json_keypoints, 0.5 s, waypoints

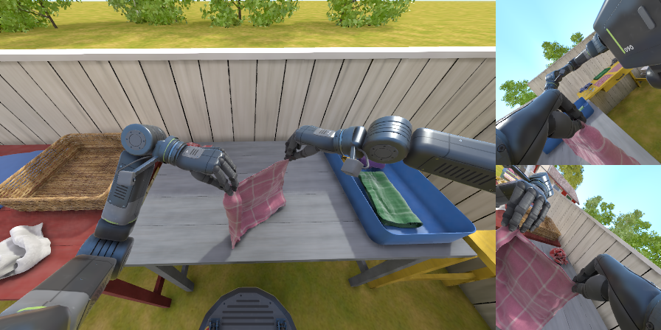R 455 -127 1052, 26 31 -91, 59 70 40, 0, tips 15 45 125, 23 52 126, 6 50 127, -13 47 122, -28 49 109. L 337 45 1053, -14 -54 -83, 21 80 -56, 0, tips 12 -46 123, 22 -49 125, 6 -53 129, -12 -47 122, -27 -49 110. Base. Head 0 43. Camera 95 -1 1383, 70 0 -71, 0 -100 0
{"right": {"points": [424.7, -164.4, 1162.1, 449.5, -133.9, 1048.3, 461.3, -119.9, 1056.4], "thumb": [15.0, 45.2, 124.9], "index": [22.7, 51.6, 126.1], "middle": [6.2, 50.4, 126.9], "ring": [-12.6, 47.1, 122.0], "little": [-27.5, 48.5, 109.3]}, "left": {"points": [353.6, 110.2, 1152.4, 339.0, 53.4, 1047.3, 334.9, 37.3, 1058.4], "thumb": [11.9, -45.6, 123.3], "index": [21.6, -49.0, 125.3], "middle": [6.3, -52.6, 128.6], "ring": [-12.5, -47.2, 121.9], "little": [-27.2, -49.2, 109.5]}, "base": [0.0, 0.0, 0.000], "head": [0.000, 0.750]}

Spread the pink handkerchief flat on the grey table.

{"right": {"points": [449.7, -145.7, 1132.0, 472.5, -118.6, 1016.9, 484.4, -104.3, 1024.4], "thumb": [19.5, 82.1, 105.2], "index": [18.8, 27.9, 114.9], "middle": [4.8, 36.6, 119.4], "ring": [-12.6, 47.0, 122.0]}, "left": {"points": [375.9, 124.8, 1121.0, 361.2, 69.8, 1014.9, 357.1, 53.5, 1025.8], "thumb": [20.1, -77.9, 105.0], "index": [18.6, -28.8, 115.8], "middle": [4.9, -36.8, 119.6], "little": [-27.1, -49.2, 109.5]}}
